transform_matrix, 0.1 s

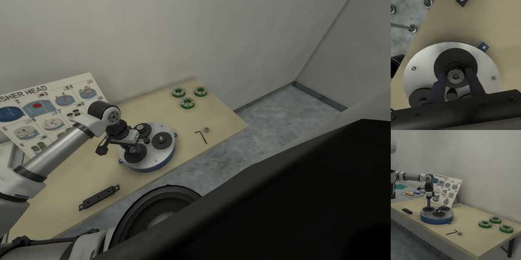R 617 74 97, 1 0 -100, 57 82 0, 41. Base. Camera 236 -35 603, 54 -29 -79, -47 -88 0
matrix: -0.821 0.571 0.007 0.617 0.571 0.821 -0.004 0.074 -0.008 0.001 -1.000 0.097; gripper: 0.041
base: 0.000 0.000 0.000

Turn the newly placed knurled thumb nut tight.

matrix: -0.987 0.160 0.008 0.616 0.160 0.987 0.000 0.074 -0.008 0.001 -1.000 0.098
